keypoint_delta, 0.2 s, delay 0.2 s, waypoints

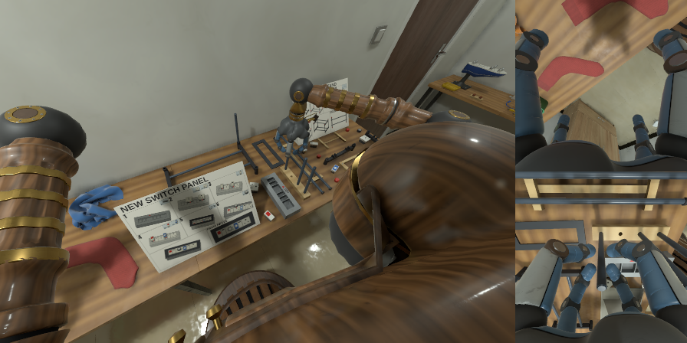R 151 573 583, 0 100 -1, -29 -1 -96, 32, tips 0 -26 179, 26 0 179, 0 25 178, -26 0 179. L -711 403 -5, 0 100 0, 85 0 53, 195, tips 0 110 179, 110 0 179, 0 -110 179, -110 0 179. Base. Head -32 51. Camera 1536, 0 78 62, 100 0 0

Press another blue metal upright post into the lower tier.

R500534499502500506499501498t500499499i501500499m500501500r500500500 L500500500500500500500501500 B500500500
